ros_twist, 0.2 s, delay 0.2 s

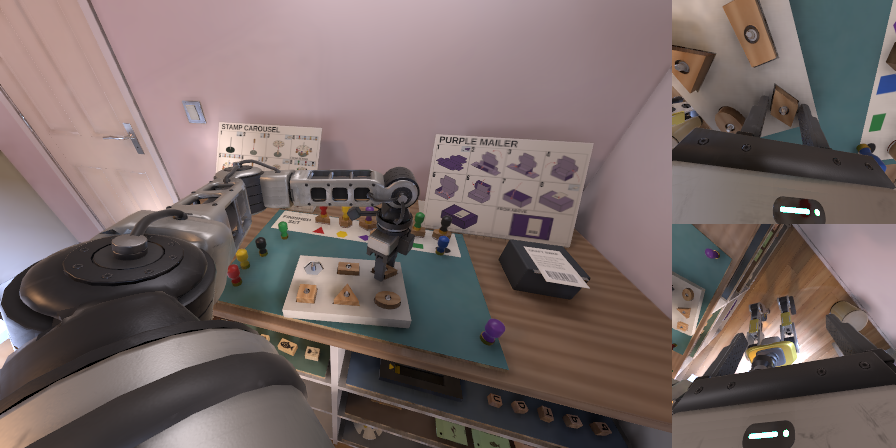R 301 -160 394, 0 0 -100, 0 -100 0, 110. L 423 277 53, 0 0 -100, 98 20 0, 42. Base. Head 50 35. Camera 97 67 441, 53 63 -57, 76 -64 0

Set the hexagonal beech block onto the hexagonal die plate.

right_twist: {linear: {x: 0.000, y: 0.000, z: 0.000}, angular: {x: 0.00, y: 0.00, z: 0.00}}
right_gripper: {position: 0.110}
left_twist: {linear: {x: 0.005, y: 0.002, z: 0.055}, angular: {x: 0.00, y: 0.00, z: -0.03}}
left_gripper: {position: 0.042}
cmd_vel: {linear: {x: 0.000, y: 0.000}, angular: {z: 0.00}}
head: {pan: 0.00, tilt: 0.00}
